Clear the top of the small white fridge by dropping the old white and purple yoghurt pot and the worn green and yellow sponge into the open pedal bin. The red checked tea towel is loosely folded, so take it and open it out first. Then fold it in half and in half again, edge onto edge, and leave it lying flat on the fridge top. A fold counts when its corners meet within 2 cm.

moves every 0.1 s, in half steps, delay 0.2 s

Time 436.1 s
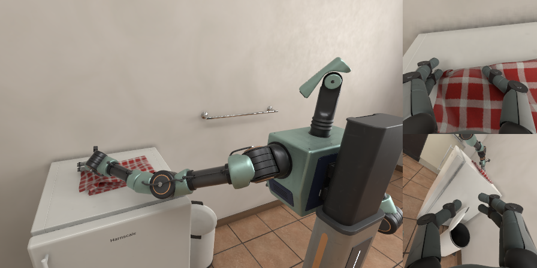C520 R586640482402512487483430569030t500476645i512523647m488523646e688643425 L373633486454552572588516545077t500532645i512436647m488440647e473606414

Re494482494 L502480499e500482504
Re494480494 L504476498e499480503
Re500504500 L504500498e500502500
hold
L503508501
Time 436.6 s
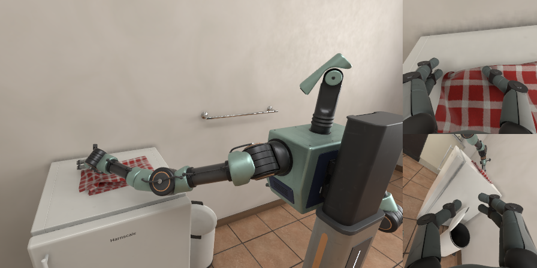C520 R586640482402512487483430569030t500476645i512523647m488523646e687640423 L373630487454552572588516544077t500532645i512436647m488440647e473603414

hold
hold
hold
L502494499
L502490499
Re495488496 L504484498e501488502
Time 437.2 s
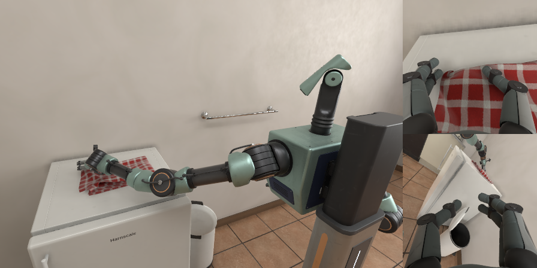C520 R586640482402512487482430569030t500476645i512523647m488523646e688641424 L373632487454552572588516545077t500532645i512436647m488440647e473604414

Re493482495 L504480498e501480502
Re492476493 L504476498e501476502
Re492478493 L503476501e499476503
R502502499e492474493 L503470501e499472503
Re490470494 L502466499e501468502
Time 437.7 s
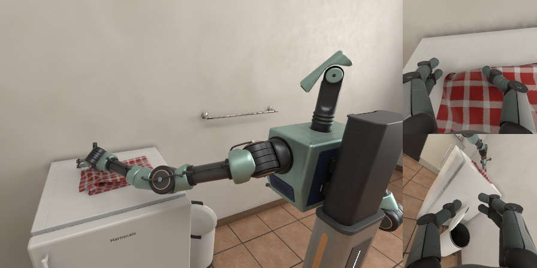C520 R586640482402512487483430569030t500476645i512523647m488523646e686637422 L373628486454552572588516544077t500532645i512436647m488440647e473600414

Re490466494 L504462498e500464500
Re491464496 L504458498e500462500
Re489464497 L504458498e501460502
Re490462498 L504456498e499458503
Re490460498 L503452501e499456503
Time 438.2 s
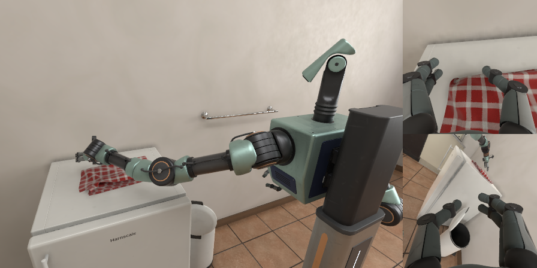C520 R586640481402512487483430569030t500476645i512523647m488523646e684630421 L373620487454552572588516545077t500532645i512436647m488440647e473593414

Re489462501 L503450501e499456503
Re490464503 L504450498e500456500
Re490464503 L504450498e500456500
Re490462503 L504450498e500454500
Re491462505 L504452500e499454503
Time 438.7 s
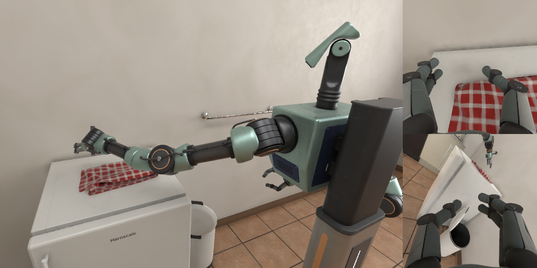C520 R586640482402511487483430569030t500476645i512523647m488523646e681618421 L373607487454552572588516544077t500532645i512436647m488440647e473579414

Re489462506 L504452500e499454503
Re490464507 L502454499e499456503
R503498501e490464507 L502454499e499456503
Re491466509 L504458498e501458502
Re491464509 L504458500e501458502
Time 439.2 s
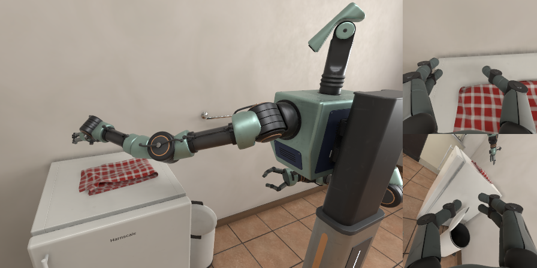C520 R586640482402511487483430569030t500476645i512523647m488523646e679608423 L373595487454552572588516545077t500532645i512436647m488440647e473568414

Re490466510 L504462498e501460502
Re490472507 L504466498e499464503
R504498498e494478506 L504470498e499472503
Re494482506 L504472500e499476503
L504476498e499480503
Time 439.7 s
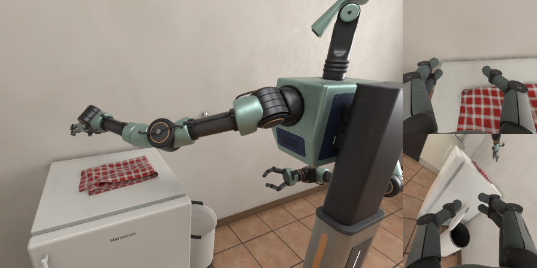C520 R586640482402512487483430569030t500476645i512523647m488523646e677600425 L373586487454552572588516544077t500532645i512436647m488440647e473558414

L504480498e499484503
R502498499 L504486498e499490503
hold
L502494499
hold
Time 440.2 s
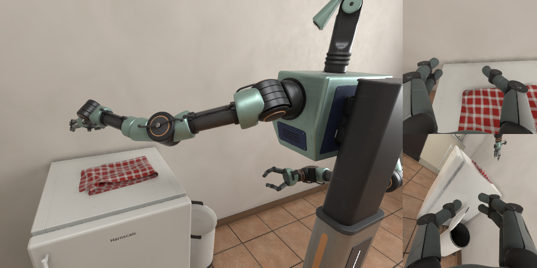C520 R586640482402512487483430569030t500476645i512523647m488523646e676597426 L373582487454552572588516544077t500532645i512436647m488440647e473555414

hold
hold
L507500496502498499500t500524500i500509500m500506500
L507506492501496497500t500532500i500501500m500497500
L509516486502492495500t500533500i500495500m500492500
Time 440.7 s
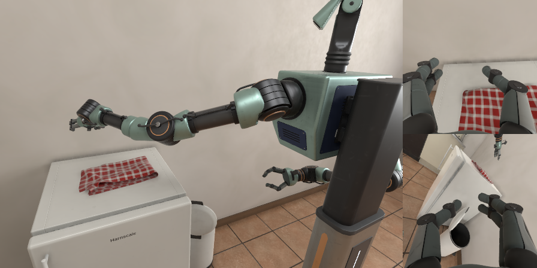C520 R586640482402512487482430569030t500476645i512523647m488523646e676597426 L373582487454552572588516545080t500536646i512437647m488440647e474555414

L513524482504488491500
L516536475505484488500t500509499
L516542471507480487500i500498500
L519550467508478485500
L521556464508476482500
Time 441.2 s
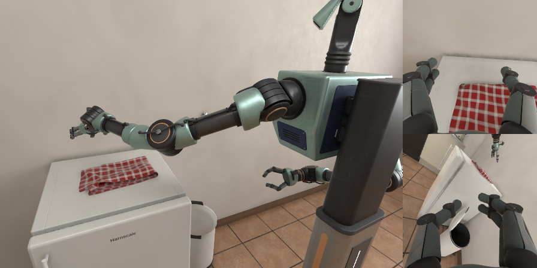C520 R586640482402512487482430569030t500476645i512523647m488523646e676597426 L375591481450554568583507556119t500568646i512432647m488433647e476561405

L522558461508474482500
L522562461510472481500
L522560461508472482500
L520556462508474482500
L520552465508476485500
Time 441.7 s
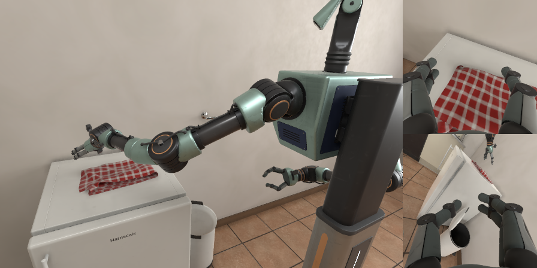C520 R586640482402512487482430569030t500476645i512523647m488523646e676597426 L380607471444558559567489574120t500569645i512432647m488433647e479566393

L517550468508478485500
L515540474507482487500
L513532477505486488500
L510520485503490494500
L507512492503492496500
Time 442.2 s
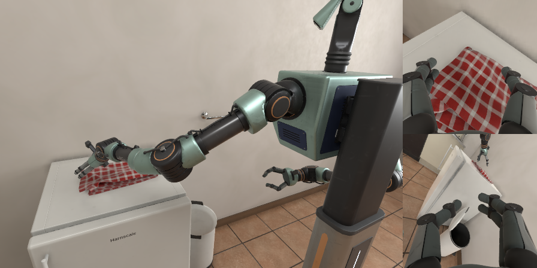C520 R586640482402512487482430569030t500476645i512523647m488523646e676597426 L384619464441561553551477583120t500569645i512432647m488433647e482569388

hold
L504498498
hold
hold
L502506499
L503518496
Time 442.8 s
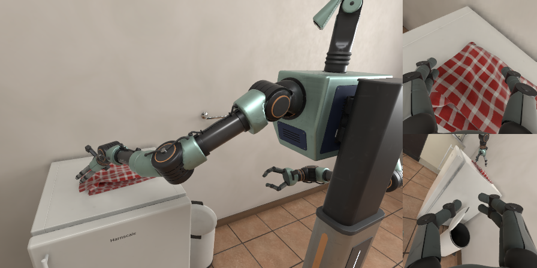C520 R586640482402512487482430569030t500476645i512523647m488523646e676597426 L384622462441562551547475585120t500569645i512432647m488433647e483569387

L504526498
L504524498
L502514499500500500500
L502506499
L502504499
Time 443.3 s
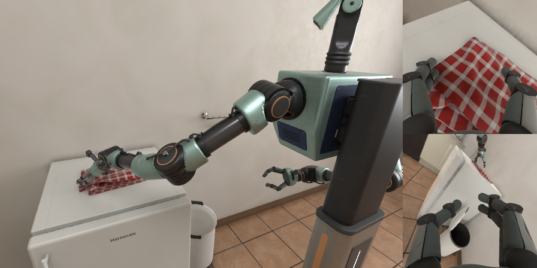C520 R586640482402512487482430569030t500476645i512523647m488523646e676597426 L384628462441562551547475585120t500569645i512432647m488433647e484572390

L503504496
L505500493
L508500489
L509500486m500498499
L509500486
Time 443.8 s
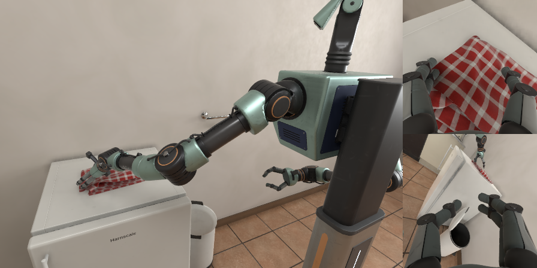C520 R586640482402512487482430569030t500476645i512523647m488523646e676597426 L385629461441562551547475585119t500569645i512432647m488434647e484572389

R502498499 L509500488
L509500488m500497499
L509500486m500497499
L507500487
L507500492m500496499
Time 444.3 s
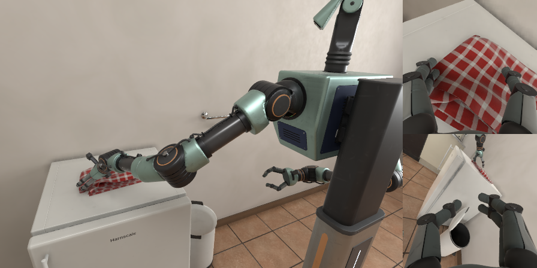C520 R586640482402512487482430569030t500476645i512523647m488523646e676597426 L386629458441562551547475585120t500569645i512432647m488433647e484571385

hold
L504500498
hold
L503500496
L505500493
L508500489
L509500488m500496499
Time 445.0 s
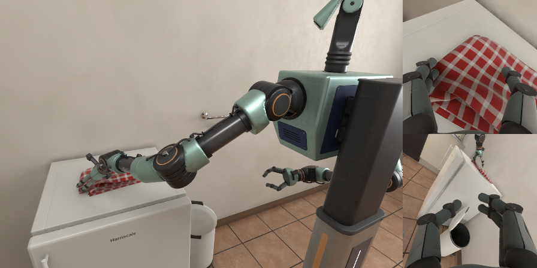C520 R586640482402512487482430569030t500476645i512523647m488523646e676597426 L387629457441562551547475585120t500569645i512432647m488432647e484570383

L509500486
L509500488
L509500488
L509500488
L509500488
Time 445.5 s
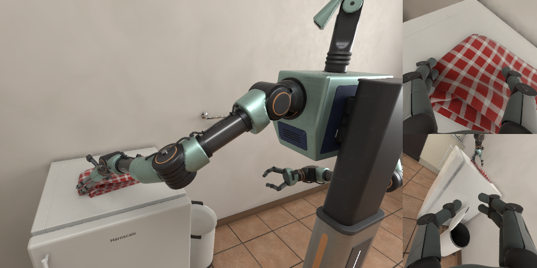C520 R586640482402512487482430569030t500476645i512523647m488523646e676597426 L388629454441562551547475585121t500569645i512432647m488431646e484568379

L507500492m500498499
hold
Lm500498500
Lm500498500
L504498498
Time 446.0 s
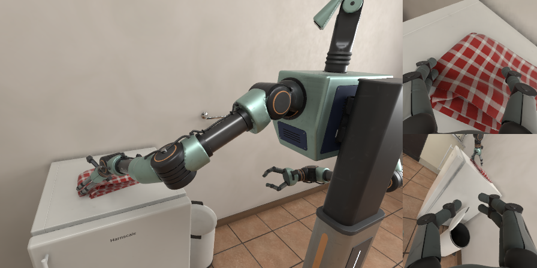C520 R586640482402512487482430569030t500476645i512523647m488523646e676597426 L389629453441562551547475585120t500569645i512432647m488431646e484566377

L502492499
L502484499
L502474499m500500499
L504470500m500502500
hold
L503490501
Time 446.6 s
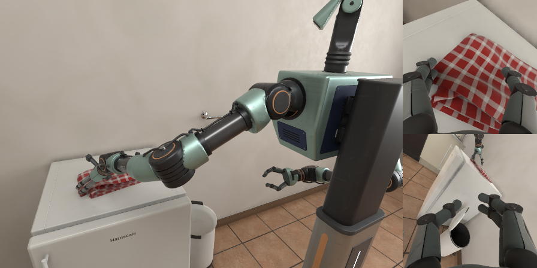C520 R586640482402512487482430569030t500476645i512523647m488523646e676597426 L389626452441562551547475585121t500569645i512432647m488430646e483562375

hold
hold
L502496499498498501500t500491500i500508500m500509500
L501492497497496499500t500488500i500512500m500513500
L500488496496492497500t500489500i500511500m500512500
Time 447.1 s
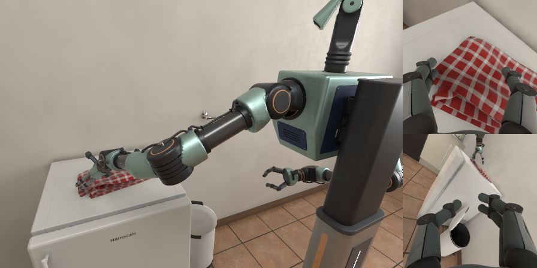C520 R586640482402512487482430569030t500476645i512523647m488523646e676597426 L389624452441562551547475585120t500569645i512432647m488432646e483562375

L499484494494488497500t500493500i500511500m500512500
L497482495491484496500t500495500i500511500m500513500
L496478493489478497500t500496500i500511500m500513500
L493474490486474496500t500494500i500511500m500512500
L492470489486472496500t500493500i500512500m500512500
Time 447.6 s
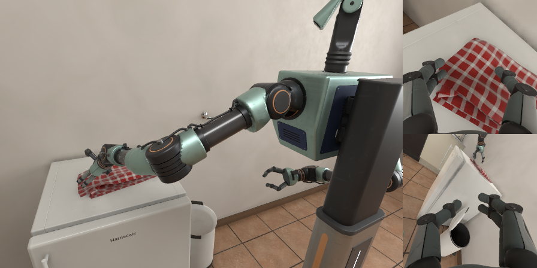C520 R586640482402512487482430569030t500476645i512523647m488523646e676597426 L388621451438567541537479590087t500555646i512450647m488452646e481560376

L492468489486470494500t500491500i500512500m500512500
L491468487483470493500t500491500i500512500m500506500
L490466485483468493500t500491500i500505500m500505500
L490466485483466493500t500491500i500505500m500504500
L490468485483466493500t500489500
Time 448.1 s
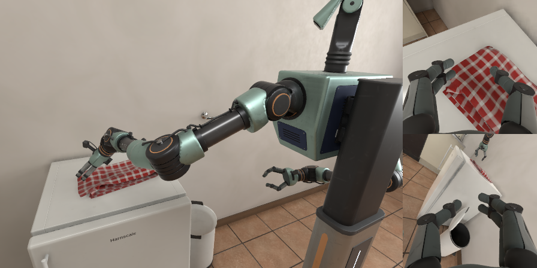C520 R586640482402512487482430569030t500476645i512523647m488523646e676597426 L385614447434574514511490599060t500544646i512466647m488466646e480564385

L489468488483466493500t500493499i500508499m500506499
L492470489484468495500t500498500i500501500m500501500
L492470489484470495500t500494499i500505499m500504499
L492472489486474496500t500498500i500498500m500498500
L494476489488478495500
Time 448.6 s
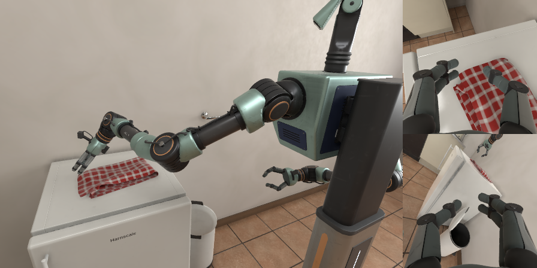C520 R586640482402512487482430569030t500476645i512523647m488523646e676597426 L382608444438578487484504599044t500533645i512472646m488472646e479567400

L495480491489480497500m500498501
L496484493492484498500
L500488496495490498500
L503492496496494500500
hold
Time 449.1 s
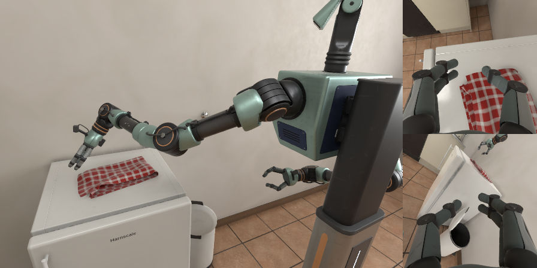C520 R586640482402512487482430569030t500476645i512523647m488523646e676597426 L380602441447578467464515592044t500531645i512471646m488470647e478563418

L502496499
hold
hold
hold
R502498499 L504500498
Re503508496 L504508498e499510503
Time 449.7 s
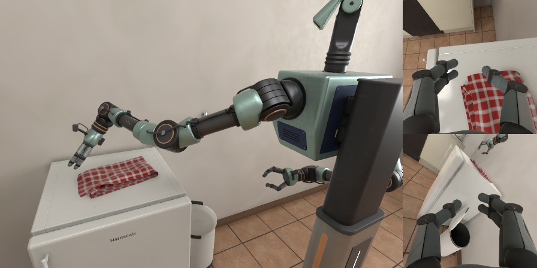C520 R586640482402512487482430569030t500476645i512523647m488523646e676597426 L380602441447577465463516591044t500531645i512471646m488470647e478563419

Re505516493 L502514499e499518503
Re507522492 L502522499e499526503
R503496501e509526491 L504526498e498530501
Re509528491 L504532498e500534500
Re509532491 L504534498e499538503
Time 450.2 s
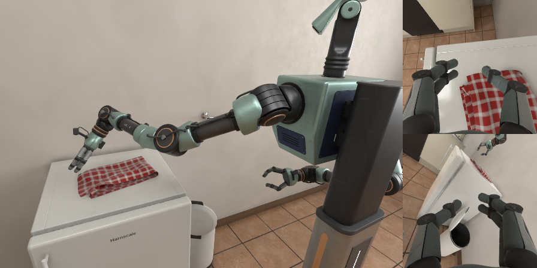C520 R586640482402512487482430569030t500476645i512523647m488523646e677601424 L380607441447577465463517591044t500531645i512471646m488470647e478568419

Re509534491 L503538501e499540503
R502498499e509534491 L503536501e499540503
Re508534494 L502536499e499540503
Re508532494 L504532498e500536500
Re507528496 L504528498e500532500
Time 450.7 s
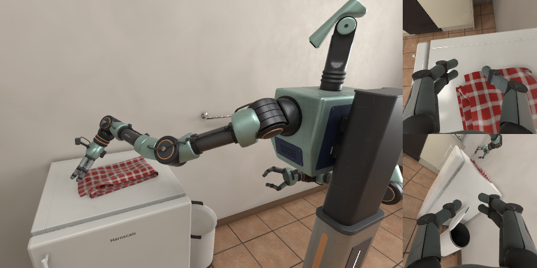C520 R586640482402512487482430569030t500476645i512523647m488523646e679608423 L380617441447577465463516591044t500531645i512471646m488470647e478576419

R504500498e505524497 L504522498e499526503
Re504518498 L502518499e499520503
L502510499e499512503
hold
hold
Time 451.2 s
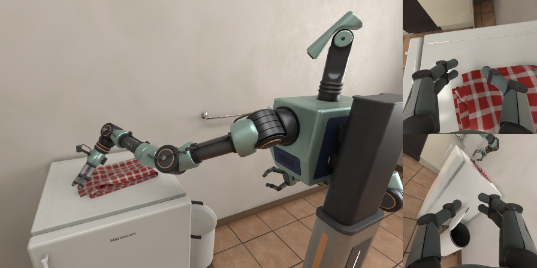C520 R586640482402512487482430569030t500476645i512523647m488523646e681616421 L380624441447577465463516591044t500531645i512471646m488470647e478585419

L503498501
L504512507
L504526512
L502530512
L501528506
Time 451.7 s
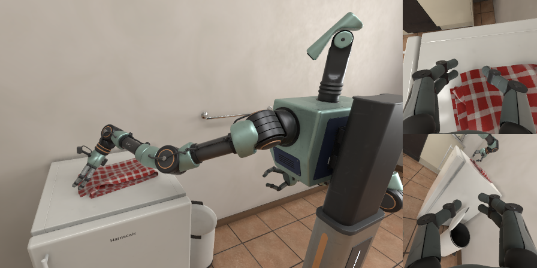C520 R586640481402512487482430569030t500476645i512523647m488523646e681616421 L380627442447577465463516591044t500531645i512471646m488470647e478586421

L502522504
L503516501
L502508499
L504506498
hold
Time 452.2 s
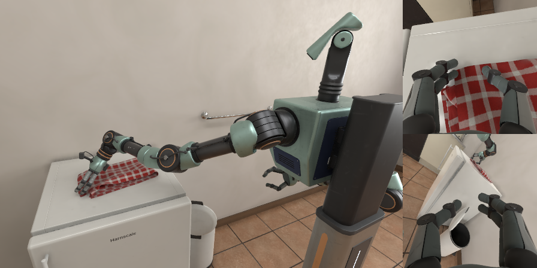C520 R586640482402512487482430569030t500476645i512523647m488523646e681616421 L380633443447577465463516591044t500531645i512471646m488470647e479586423

hold
hold
hold
L501502497t500500501
hold
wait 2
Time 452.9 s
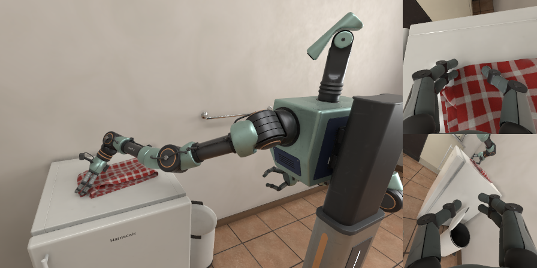C520 R586640482402512487483430569030t500476645i512523647m488523646e681616421 L380633443447577465463516591043t500530646i512471646m488470647e479586423

hold
L503504496503500501500t500501500
L502506495509500504500t500502500
L502506495509500504500
L503504496505500502500
hold
